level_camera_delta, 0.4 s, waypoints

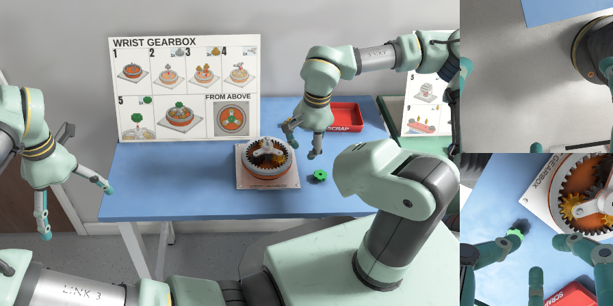R 186 693 669, 0 100 0, -17 0 98, 41, tips 0 -28 147, 25 14 147, -25 14 146. L -342 626 460, 0 100 0, 95 0 31, 142, tips 0 82 147, 71 -41 147, -71 -41 147. Camera 803, -1 73 68, 100 1 0

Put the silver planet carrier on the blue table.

R410490530500515500501t500500500i500500500m500500500 L500500501500500500500
